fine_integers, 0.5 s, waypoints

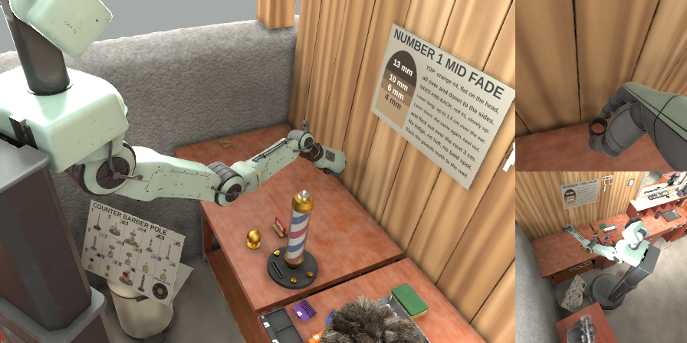R 885 -222 853, 44 18 -88, 38 -92 0, 23, tips 20 26 148, 20 82 150, 8 53 82, -13 49 73. Base. Camera -323 -575 1836, 68 37 -64, 51 -86 5
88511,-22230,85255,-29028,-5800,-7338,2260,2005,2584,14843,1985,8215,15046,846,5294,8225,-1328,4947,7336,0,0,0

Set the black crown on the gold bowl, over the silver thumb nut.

88483,-22256,98018,-29028,-5793,-7327,759,2046,2969,14780,2021,7760,14930,835,5250,8185,-1327,4946,7346,2,0,2
